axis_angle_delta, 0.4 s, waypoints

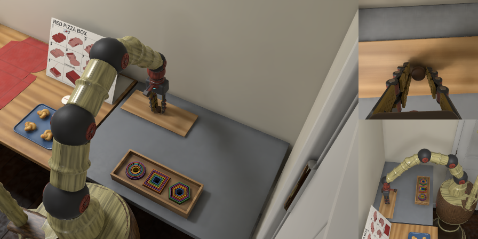R 683 -7 40, -1 0 -100, -16 -99 0, 34. Base. Camera -272 -452 1253, 59 21 -78, 34 -94 0

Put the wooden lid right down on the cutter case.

position: 0.0 0.0 0.0; rotation: -0.18 0.98 -0.06 0.1; gripper: 2.1
base: 0.0 0.0 0.0
